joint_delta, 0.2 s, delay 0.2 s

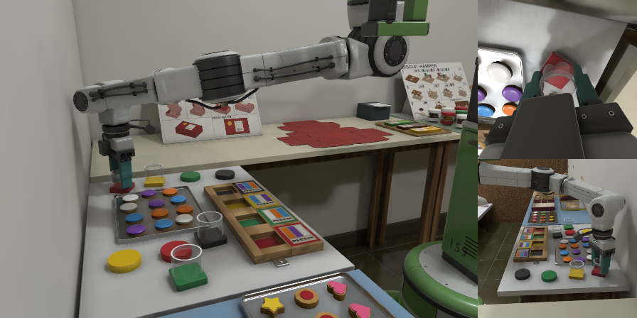R joints -13 84 98 51 -90 -80 -66, 934 -175 28, 0 0 -100, 47 -88 0, 51. Torso joints 335. Base. Camera 811 800 372, -19 -94 -30, -98 20 -1

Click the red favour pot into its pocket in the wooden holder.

R497473436502561466501497 T502 B500500500
